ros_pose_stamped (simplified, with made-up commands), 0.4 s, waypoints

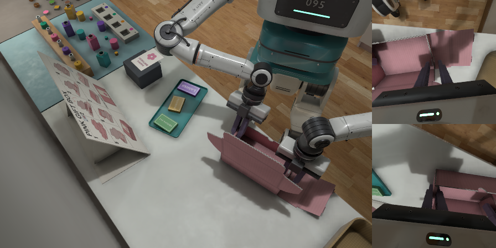R 417 -109 30, 41 -11 -90, 25 97 0, 8. L 507 90 49, 8 -2 -100, 26 97 0, 28. Base. Camera 932 -30 910, -49 -25 -84, -39 92 -5
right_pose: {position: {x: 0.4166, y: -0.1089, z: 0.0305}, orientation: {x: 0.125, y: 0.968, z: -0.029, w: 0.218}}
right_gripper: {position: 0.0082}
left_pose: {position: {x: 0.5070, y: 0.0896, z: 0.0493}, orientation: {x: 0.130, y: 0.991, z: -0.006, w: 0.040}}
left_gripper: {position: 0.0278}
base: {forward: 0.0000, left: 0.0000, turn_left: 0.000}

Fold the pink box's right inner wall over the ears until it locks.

right_pose: {position: {x: 0.4159, y: -0.1090, z: 0.0282}, orientation: {x: 0.124, y: 0.968, z: -0.028, w: 0.217}}
right_gripper: {position: 0.0040}
left_pose: {position: {x: 0.5072, y: 0.0897, z: 0.0484}, orientation: {x: 0.130, y: 0.991, z: -0.006, w: 0.040}}
left_gripper: {position: 0.0000}
base: {forward: -0.0006, left: 0.0000, turn_left: 0.000}
